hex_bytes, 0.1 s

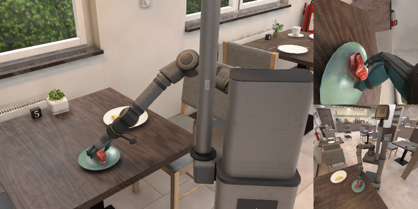R -259 766 1064, -33 85 41, -77 1 -64, 55, tips 13 6 105, 17 73 105, 3 73 106. Camera 806, -1 46 89, 100 2 0

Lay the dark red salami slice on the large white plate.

8008008008008008006F7800800800800800800800800800
